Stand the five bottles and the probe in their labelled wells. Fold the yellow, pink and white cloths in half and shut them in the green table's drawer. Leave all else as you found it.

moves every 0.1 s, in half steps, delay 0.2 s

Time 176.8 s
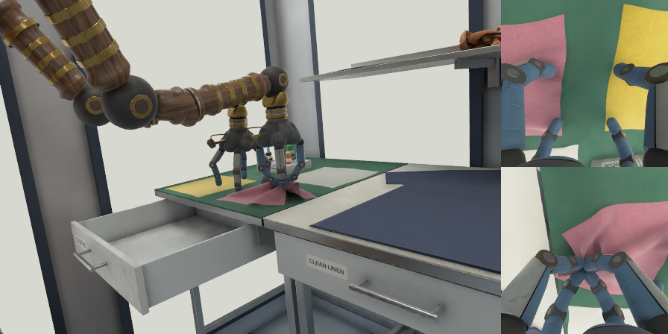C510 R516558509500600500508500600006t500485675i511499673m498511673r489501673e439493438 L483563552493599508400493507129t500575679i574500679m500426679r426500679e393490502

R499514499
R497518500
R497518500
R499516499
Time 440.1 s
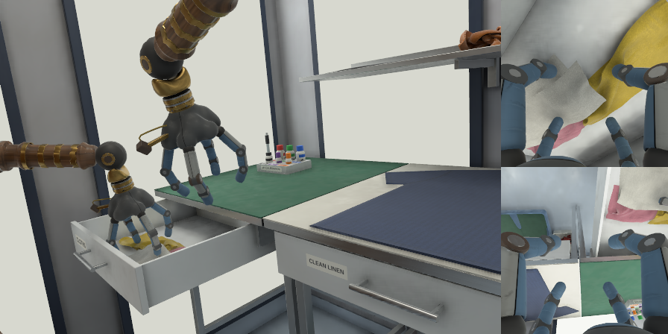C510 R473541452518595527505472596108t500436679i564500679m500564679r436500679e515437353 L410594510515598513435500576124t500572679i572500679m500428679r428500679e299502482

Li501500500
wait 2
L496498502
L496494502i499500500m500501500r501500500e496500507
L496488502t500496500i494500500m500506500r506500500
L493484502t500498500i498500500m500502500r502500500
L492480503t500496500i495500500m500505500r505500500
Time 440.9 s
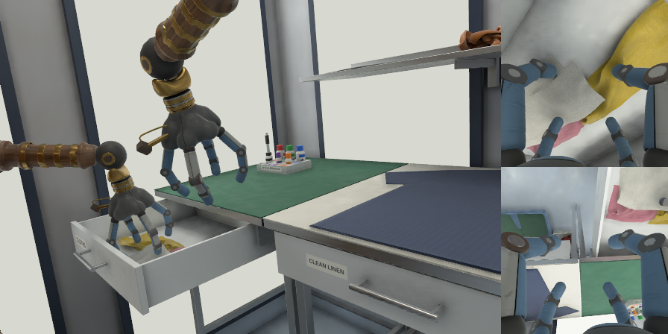C510 R474541451518595527505472596108t500436679i564500679m500564679r436500679e515437353 L410593510516598514435500576124t500572679i572500679m500429679r428500679e299502483

L490478502t500491499i488500499m500512499r512500499
R493498502 L489478500499496501500t500499500i499500500m500501500r501500500
L487478499499492501500t500494499i492500499m500508499r508500499
L491476497497490500500t500499500i501500500m500498500r499500500
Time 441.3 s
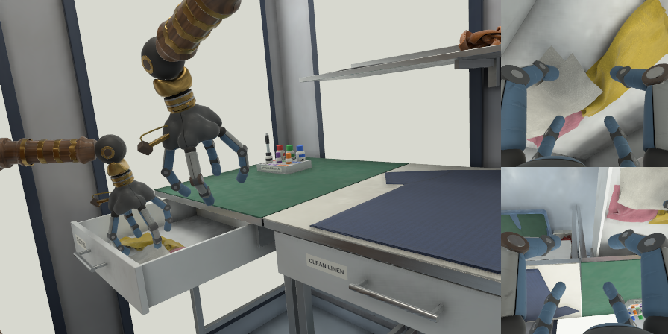C510 R474541451518595527505472596108t500436679i564500679m500564679r436500679e515437353 L411588510516598514434500575107t500564679i563500678m500438678r438500678e298502483

L493478496497488500500t500498500i498500500m500502500r502500500
L497476494497486500500t500499500i498500500m500502500r502500500
L500476492496484502500t500495499i492500499m500509499r508500499
L504476490496484502500t500496500i497500500m500502500r502500500
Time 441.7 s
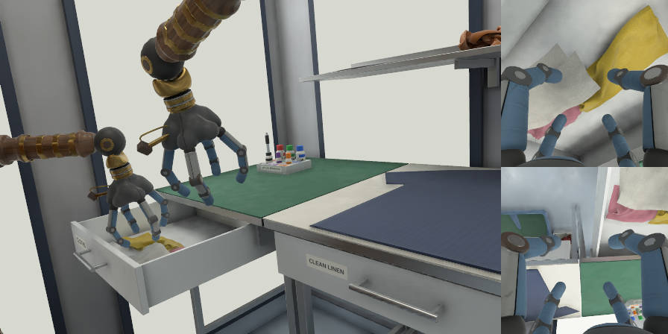C510 R473541452518595527505472596108t500436679i564500679m500564679r436500679e515437354 L410584510514598513428501570105t500563679i562500678m500439678r439500678e298502482

L507476490496484502500t500494499i492500499m500507499r507500499
L505476491496484502500t500500501i500500501m500500501r500500501
L504476493496486502500t500497501i497500501m500503501r503500501
L503476491496486502500t500497501
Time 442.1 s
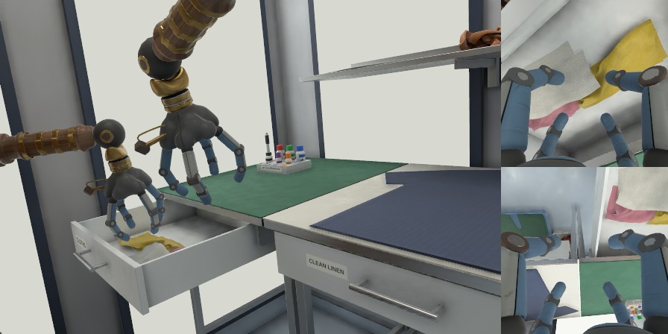C510 R473541452518595527505472596108t500436679i564500679m500564679r436500679e514437353 L410578508512599512420502560092t500557678i555500678m500445678r445500678e300503480

L500476492496484502500t500495500i496500500m500504500r504500500
L501476493497484500500t500495500i496500500r504500500
L503476491497484500500t500495499i493500499m500507499r507500499
L501478493496484502500t500498500i498500500m500502500r502500500
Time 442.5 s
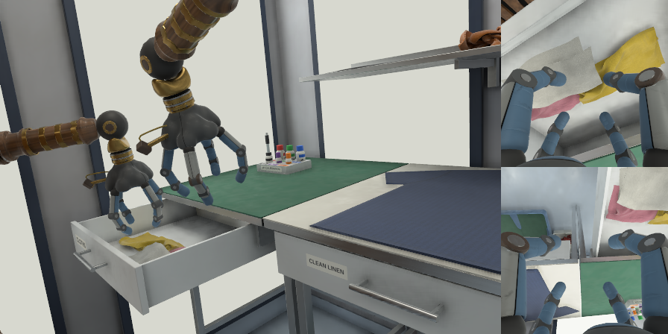C510 R473541452518595527505472596108t500436679i564500679m500564679r436500679e515437353 L412573506510599510414503550086t500554679i553500679m500448679r447500679e303503479

L503476494496484502500t500496500i496500500m500504500r504500500
L503476491496484502500i497500501m500503501r503500501
L501478490496486502500t500496500i496500500m500504500r504500500
L501478493497486500500t500496500i495500500m500505500r505500500
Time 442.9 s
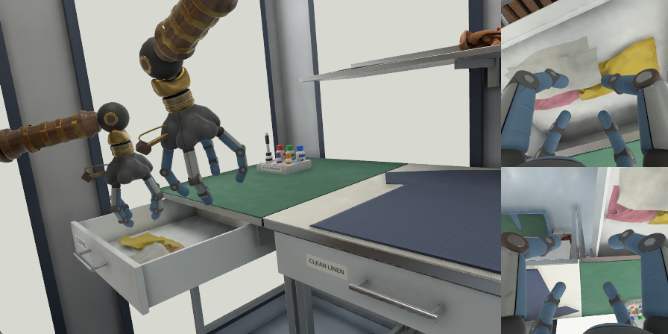C510 R473541452518595527505472596108t500436679i564500679m500564679r436500679e515437353 L412568504508599509408504539077t500549679i548500679m500452679r452500679e305504477

L501476493497484500500t500496500i495500500m500505500r505500500
L501476493496484502500t500496500i495500500m500505500r505500500
L503476491496484502500t500496500i495500500m500505500r505500500
L503476491496484502500t500496500i496500500m500504500r504500500
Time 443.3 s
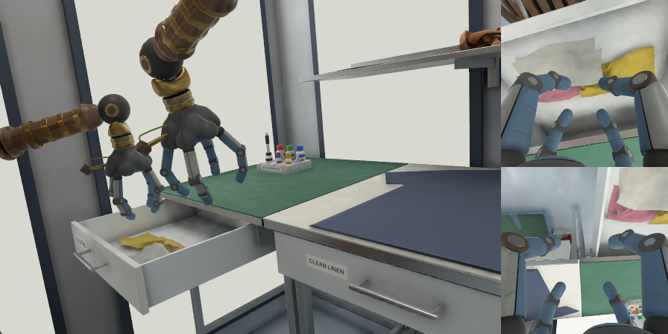C510 R473541452518595527505472596108t500436679i564500679m500564679r436500679e515437353 L413563502506600507404504528066t500543679i542500679m500457679r458500679e307505476

L501478493496486502500t500496500i495500500m500505500r505500500
L501480493497488500500t500496500
L500482494497488500500t500496499i493500498m500507498r507500498
L500486497497490500500t500490496i485500494m500515494r515500494
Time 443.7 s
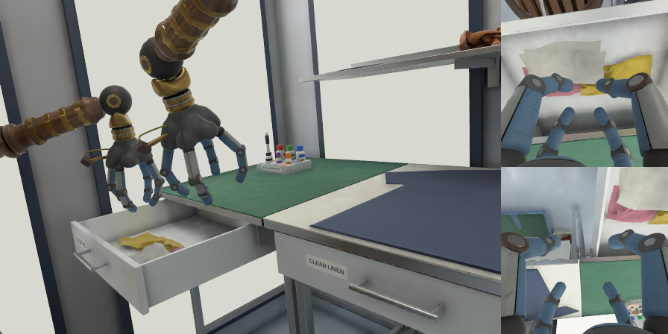C510 R473541452518595527505472596108t500436679i564500679m500564679r436500679e515437353 L414558500504600505402504517056t500538679i537500679m500463679r463500679e310506476

L500492497t500500501i499500500m500501500r501500500
Lt500497499i495500498m500504498r505500498
Lt500503502i508500503m500493503r493500503
Li506500502
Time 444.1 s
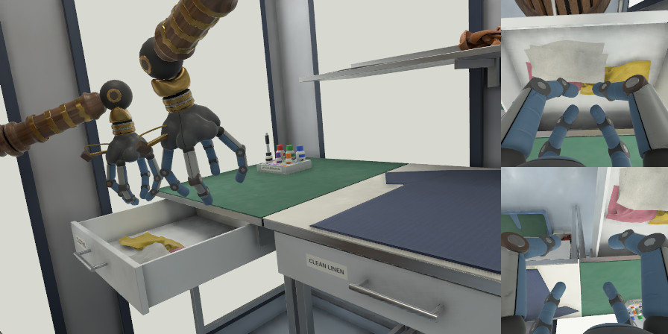C510 R473541452518595527505472596108t500436679i564500679m500564679r436500679e515437353 L414556499504600504401504511042t500533678i529500677m500471676r471500676e311506475

L497498500
Lt500502501i503500501m500497501r496500501
L499502501
L497504503500502500500t500503500i503500500m500497500r497500500
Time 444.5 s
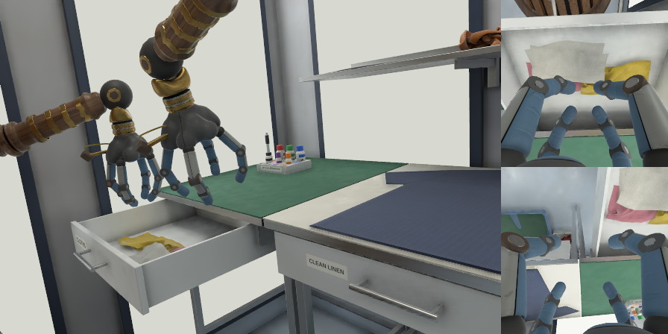C510 R473541452518595527505472596108t500436679i564500679m500564679r436500679e515437353 L414556499504600504401504511049t500534679i534500678m500466678r466500678e311506475

L496506507503506500500
L495510509503510500500t500502500i503500500m500497500r498500500
L495514509503512497500t500503500i503500500m500496500r497500500
L496514510503512497500i503500500r497500500
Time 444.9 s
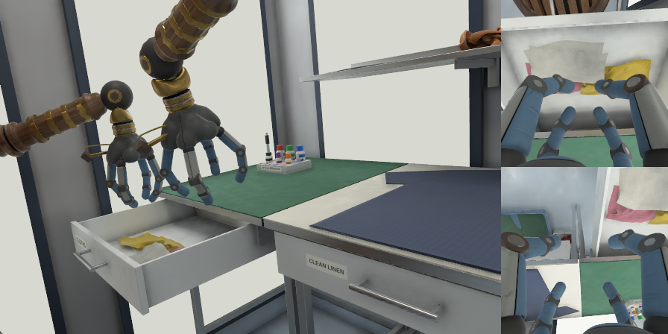C510 R473541452518595527505472596108t500436679i564500679m500564679r436500679e515437353 L414557501504600505401503515054t500537679i537500679m500463678r463500679e311506476

L495514512504514498500t500504500i504500500m500495500r495500500
L495516512504514498500m500497500r497500500
L495516512504512498500t500505500i505500500m500495500r495500500
L495516512504512498500t500503500i503500500m500497500r497500500
